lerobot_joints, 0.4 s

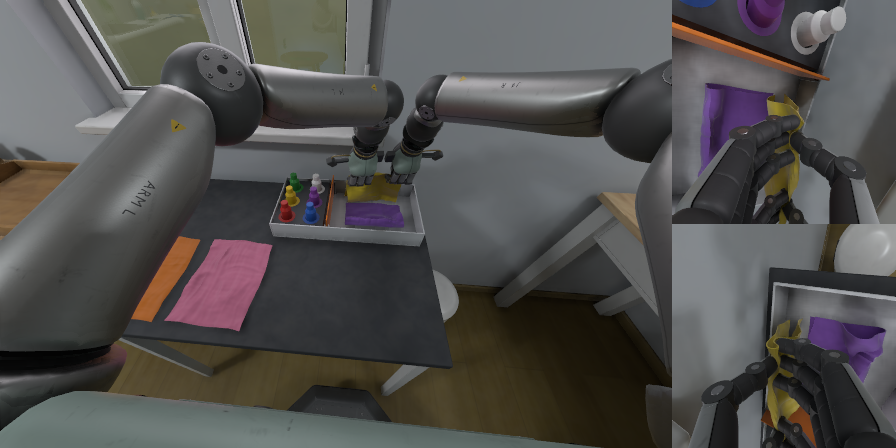R joints 113 16 -125 72 -53 13 -42, 742 -127 120, 38 7 -92, -90 -19 -38, 0, tips 0 -16 142, 23 1 142, 0 0 146, -23 -8 142. L joints 112 -8 -126 59 -62 15 -9, 719 -9 122, 38 8 -92, 90 18 39, 0, tips 0 16 142, 23 7 142, 0 0 146, -23 8 142. Torso joints 604. Base. Head 5 48. Camera 135 6 568, 66 6 -75, 9 -100 0
{"right_j1.pos": 112.7, "right_j2.pos": 16.3, "right_j3.pos": -125.1, "right_j4.pos": 71.9, "right_j5.pos": -52.8, "right_j6.pos": 12.5, "right_j7.pos": -41.5, "right_grip.pos": 0, "right_thumb_x.pos": 0.0, "right_thumb_y.pos": -16.0, "right_thumb_z.pos": 142.3, "right_index_x.pos": 23.0, "right_index_y.pos": 0.6, "right_index_z.pos": 142.2, "right_middle_x.pos": 0.0, "right_middle_y.pos": 0.3, "right_middle_z.pos": 146.3, "right_ring_x.pos": -23.0, "right_ring_y.pos": -8.2, "right_ring_z.pos": 142.2, "left_j1.pos": 112.0, "left_j2.pos": -7.8, "left_j3.pos": -126.1, "left_j4.pos": 59.0, "left_j5.pos": -62.0, "left_j6.pos": 15.3, "left_j7.pos": -9.0, "left_grip.pos": 0, "left_thumb_x.pos": 0.0, "left_thumb_y.pos": 15.7, "left_thumb_z.pos": 142.4, "left_index_x.pos": 23.0, "left_index_y.pos": 7.2, "left_index_z.pos": 141.7, "left_middle_x.pos": 0.0, "left_middle_y.pos": -0.2, "left_middle_z.pos": 146.2, "left_ring_x.pos": -23.0, "left_ring_y.pos": 7.9, "left_ring_z.pos": 142.4, "t1.pos": 603.7, "forward.pos": 0.0, "left.pos": 0.0, "turn_left.pos": 0.0, "pan.pos": 4.9, "tilt.pos": 48.0}

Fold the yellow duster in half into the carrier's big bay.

{"right_j1.pos": 112.0, "right_j2.pos": 16.8, "right_j3.pos": -124.1, "right_j4.pos": 74.6, "right_j5.pos": -54.8, "right_j6.pos": 10.0, "right_j7.pos": -36.0, "right_grip.pos": 0, "right_thumb_x.pos": 0.0, "right_thumb_y.pos": -3.7, "right_thumb_z.pos": 136.9, "right_index_x.pos": 23.0, "right_index_y.pos": 0.8, "right_index_z.pos": 142.3, "right_middle_x.pos": 0.0, "right_middle_y.pos": -10.8, "right_middle_z.pos": 140.9, "right_ring_x.pos": -23.0, "right_ring_y.pos": -10.0, "right_ring_z.pos": 141.1, "left_j1.pos": 111.6, "left_j2.pos": -5.6, "left_j3.pos": -125.9, "left_j4.pos": 62.1, "left_j5.pos": -59.7, "left_j6.pos": 14.5, "left_j7.pos": -11.6, "left_grip.pos": 0, "left_thumb_x.pos": 0.0, "left_thumb_y.pos": 3.7, "left_thumb_z.pos": 137.4, "left_index_x.pos": 23.0, "left_index_y.pos": 6.8, "left_index_z.pos": 141.5, "left_middle_x.pos": 0.0, "left_middle_y.pos": 10.0, "left_middle_z.pos": 141.7, "left_ring_x.pos": -23.0, "left_ring_y.pos": 10.0, "left_ring_z.pos": 141.5, "t1.pos": 603.7, "forward.pos": 0.0, "left.pos": 0.0, "turn_left.pos": 0.0, "pan.pos": 4.9, "tilt.pos": 48.0}
